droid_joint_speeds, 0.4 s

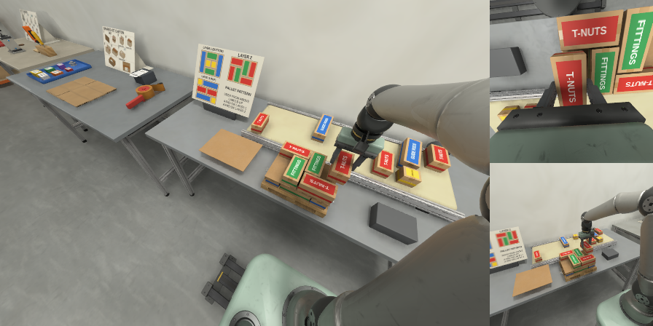R joints -15 8 -6 107 1 65 10, 467 77 122, 0 -1 -100, 1 100 -1, 55. Torso joints 356. Base. Camera -2 188 550, 55 32 -77, 50 -86 0

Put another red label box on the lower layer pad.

[0.02, 0.10, 0.01, 0.18, 0.05, -0.30, -0.04, 0.58, 0.000, 0.000, 0.000, 0.000]
